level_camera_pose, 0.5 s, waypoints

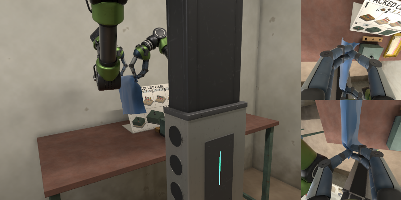R -73 98 1100, -29 94 -18, 79 35 51, 0, tips 0 -7 143, 12 8 145, -12 7 144. L -173 98 1267, 15 99 9, 84 -17 51, 0, tips 0 2 141, 12 -4 144, -12 -3 144. Base. Camera 474, -1 20 98, 100 4 0
R482524525471594482579535551000t500500500i500500500m500500500 L457525567515599509584483551000t500500500i500500500m500500500 B500500500

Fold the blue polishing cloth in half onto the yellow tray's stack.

Rt500513494i500489495m500490496 Lt500491495i500508496m500507496 B492378503
